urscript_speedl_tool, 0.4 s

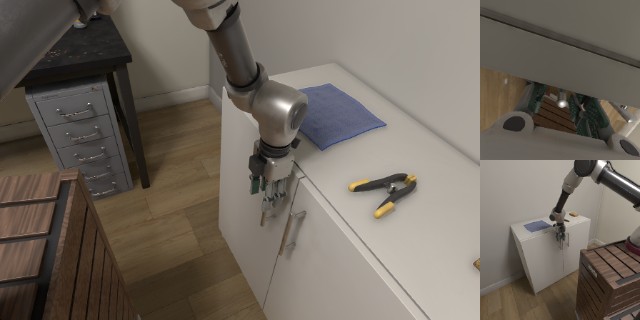R 99 587 497, 0 100 0, 45 0 -89, 45. Camera 1303, 4 69 72, 100 -6 0

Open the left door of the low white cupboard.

speedl(in_tool([0.001, 0.000, 0.000, 0.00, 0.00, 0.00]), a=5)
rq_move(244)
